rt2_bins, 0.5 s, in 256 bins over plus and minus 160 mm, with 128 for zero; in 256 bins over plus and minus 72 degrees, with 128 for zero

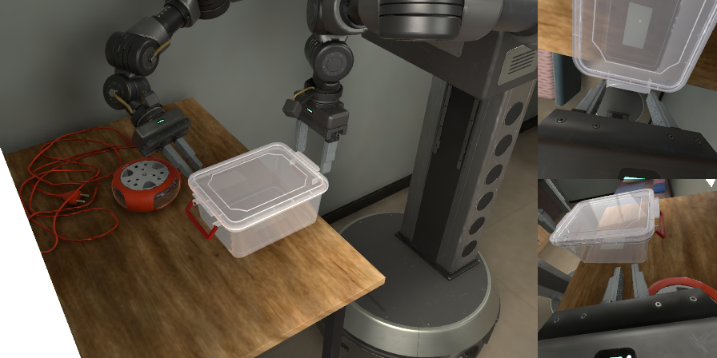R 620 -99 67, -23 83 -50, 96 26 0, 16. L 423 37 99, 10 0 -99, 1 -100 0, 71. Camera 956 700 719, -43 -65 -62, -84 55 0

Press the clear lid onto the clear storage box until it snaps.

0 128 128 128 128 128 128 217 128 128 125 128 128 129 50
